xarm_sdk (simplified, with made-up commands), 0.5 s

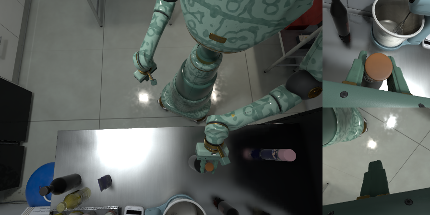R 246 -249 938, 0 -1 -100, 92 -40 0, 0. L 559 167 1081, 69 25 -68, 35 -93 1, 32. Base. Camera 564 -33 1849, -21 -9 -97, -39 92 0
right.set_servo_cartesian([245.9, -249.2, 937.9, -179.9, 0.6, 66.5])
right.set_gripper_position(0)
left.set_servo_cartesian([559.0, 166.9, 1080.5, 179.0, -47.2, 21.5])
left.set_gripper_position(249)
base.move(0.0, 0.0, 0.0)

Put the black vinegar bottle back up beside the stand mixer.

right.set_servo_cartesian([245.9, -249.0, 937.9, -179.9, 0.6, 66.5])
right.set_gripper_position(13)
left.set_servo_cartesian([560.7, 163.1, 1080.1, 178.9, -47.2, 8.7])
left.set_gripper_position(0)
